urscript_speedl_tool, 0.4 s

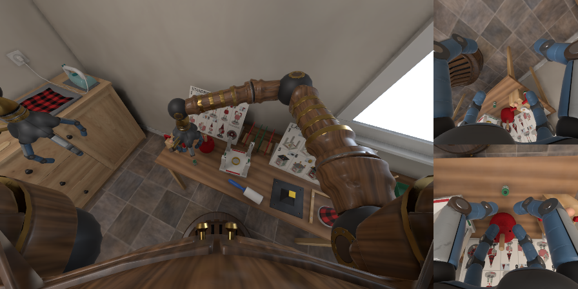R -142 674 413, 1 100 -1, -34 1 94, 44, tips 0 -32 179, 32 0 179, 0 32 179, -32 0 179. L -644 528 334, 0 100 0, -89 0 45, 130, tips 0 75 179, 74 0 179, 0 -74 179, -75 0 179. Base. Head 0 57. Camera 870, 0 84 54, 100 0 0

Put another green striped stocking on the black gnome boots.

speedl(in_tool([0.000, 0.001, 0.184, 0.00, 0.00, 0.00]), a=5) # right
rq_move(197) # right
set_thumb([0.000, 0.000, 0.000]) # right
set_index([0.000, 0.000, 0.000]) # right
set_middle([0.000, 0.000, 0.000]) # right
set_ring([0.000, 0.000, 0.000]) # right
speedl(in_tool([0.000, 0.000, 0.000, 0.00, 0.00, 0.00]), a=5) # left
rq_move(85) # left
set_thumb([0.000, 0.000, 0.000]) # left
set_index([0.000, 0.000, 0.000]) # left
set_middle([0.000, 0.000, 0.000]) # left
set_ring([0.000, 0.000, 0.000]) # left
set_base([0.000, 0.000, 0.000])
set_head([0.00, 0.00])
